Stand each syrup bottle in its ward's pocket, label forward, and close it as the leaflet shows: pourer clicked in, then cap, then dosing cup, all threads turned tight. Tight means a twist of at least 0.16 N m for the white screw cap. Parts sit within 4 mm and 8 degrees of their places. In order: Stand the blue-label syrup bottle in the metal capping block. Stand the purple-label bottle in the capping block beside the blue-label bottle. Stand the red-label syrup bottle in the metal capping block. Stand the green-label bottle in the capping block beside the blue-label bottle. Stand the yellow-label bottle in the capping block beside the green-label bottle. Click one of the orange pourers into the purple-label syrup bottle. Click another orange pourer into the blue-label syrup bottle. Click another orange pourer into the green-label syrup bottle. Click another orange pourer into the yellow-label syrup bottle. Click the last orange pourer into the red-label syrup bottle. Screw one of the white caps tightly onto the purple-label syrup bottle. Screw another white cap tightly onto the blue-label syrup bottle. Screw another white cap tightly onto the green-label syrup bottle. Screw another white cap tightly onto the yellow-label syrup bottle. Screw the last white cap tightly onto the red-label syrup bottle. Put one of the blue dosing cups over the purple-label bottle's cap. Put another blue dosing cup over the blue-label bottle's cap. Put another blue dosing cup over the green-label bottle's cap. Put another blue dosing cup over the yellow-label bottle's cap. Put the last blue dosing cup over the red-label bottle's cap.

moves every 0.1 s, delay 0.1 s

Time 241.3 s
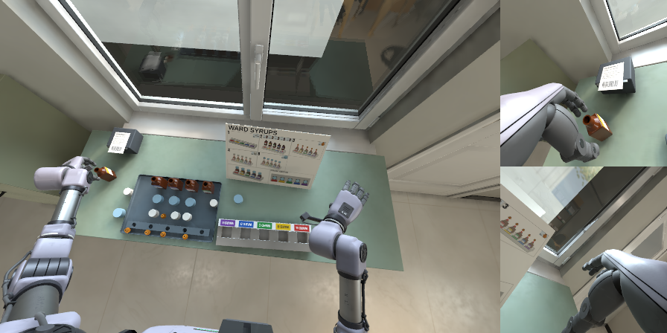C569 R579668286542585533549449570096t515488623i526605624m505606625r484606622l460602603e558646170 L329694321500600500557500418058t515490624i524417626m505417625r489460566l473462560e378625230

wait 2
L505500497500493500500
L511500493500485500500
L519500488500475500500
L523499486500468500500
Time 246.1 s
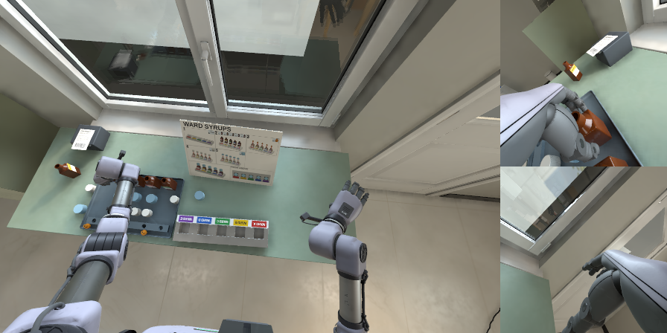C569 R579668286542585533549449570096t515488623i526605624m505606625r484606622l460602603e557646170 L345709320500600500599500488058t515490624i524417626m505417625r489460566l473462560e402637245

hold
L500500500
Lt500496500i500503500m500504500
Lt500493500i499506500m500507500
Lt500490500i499509500m500510500
Lt500489500i499511500m500511500
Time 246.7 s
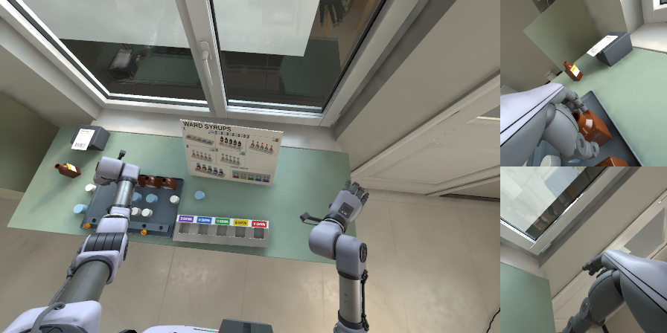C569 R579668286542585533549449570096t515488623i526605624m505606625r484606622l460602603e558646170 L345709320500600500599500488052t515487624i524419626m505420625r489460566l473462560e402637245

Lt500493500i500505500m500501500
Lt500494499i500503499m500502499r500500499l500500499
Lt501484496i499507498m500507497r500500497l500500497
Lt502474492i499513496m500514495
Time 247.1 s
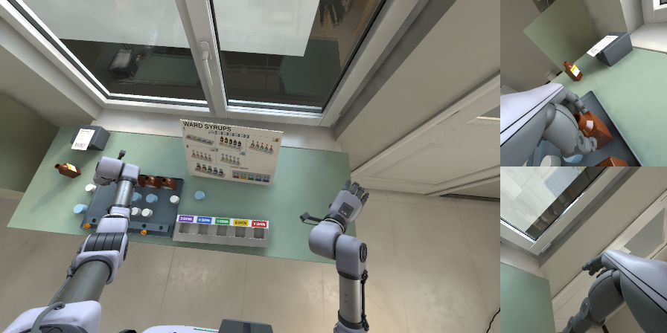C569 R579668286542585533549449570096t515488623i526605624m505606625r484606622l460602603e558646170 L345709320500600500599500488039t515480625i523426626m505426625r489460566l473462559e402637245

Lr500500497
Lt503473492i499516496m500515495r500500497l500500498
Lm500515496l500500498
Li499515497r500500497l500500498
